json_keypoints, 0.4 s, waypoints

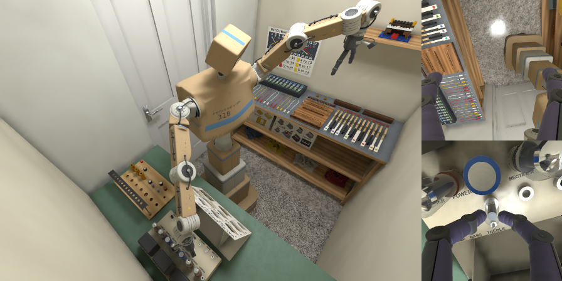R 408 -561 119, -1 0 -100, -99 17 1, 14, tips 0 -15 145, 0 16 146. L 388 436 696, 0 0 -100, 0 -100 0, 126, tips 0 75 146, 0 -74 147. Base. Camera 740 -589 1227, -56 37 -74, 61 79 -7
{"right": {"points": [409.9, -561.0, 239.1, 425.1, -563.9, 118.9, 391.6, -558.2, 119.3], "thumb": [0.0, -15.0, 145.1], "index": [0.0, 15.7, 146.1]}, "left": {"points": [388.2, 435.8, 816.5, 388.2, 363.0, 696.4, 388.4, 509.1, 696.6], "thumb": [0.0, 74.6, 146.0], "index": [0.0, -74.1, 146.5]}, "base": [0.0, 0.0, 0.000]}

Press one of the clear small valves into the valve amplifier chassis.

{"right": {"points": [408.9, -560.1, 223.6, 417.8, -561.7, 103.5, 397.8, -558.3, 103.7], "thumb": [0.0, 6.2, 134.6], "index": [0.0, -16.8, 128.4]}, "left": {"points": [387.4, 437.5, 816.1, 387.5, 364.7, 696.0, 387.7, 510.8, 696.3]}}
